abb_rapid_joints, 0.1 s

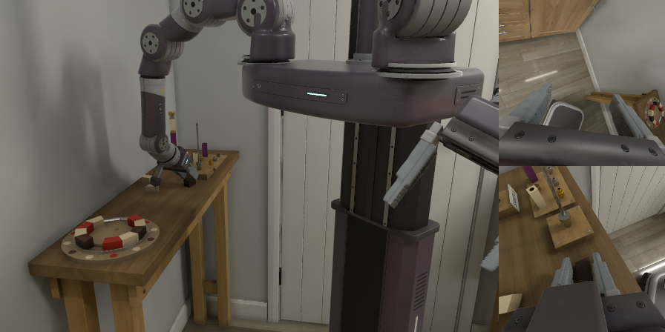R joints 64 82 26 67 90 -48 -7, 70 -593 38, -64 -37 -67, -51 86 0, 35. L joints 69 10 47 116 81 36 50, 270 373 284, 55 -21 -81, 20 -91 37, 94. Torso joints 943. Base. Camera 637 569 463, -55 -78 -30, -82 57 -1
T_ROB_R: MoveAbsJ [64.5,82.4,25.8,67.1,89.6,-47.9,-6.5], vmax, fine, tool0;
T_ROB_R: g_MoveTo 34.7;
T_ROB_L: MoveAbsJ [69.3,10.2,47.0,116.0,80.8,36.5,50.4], vmax, fine, tool0;
T_ROB_L: g_MoveTo 94.0;
Set_torso [942.6];
Set_base [0.0,0.0,0.0];

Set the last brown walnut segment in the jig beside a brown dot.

T_ROB_R: MoveAbsJ [64.5,84.3,25.4,65.5,89.4,-47.8,-6.6], vmax, fine, tool0;
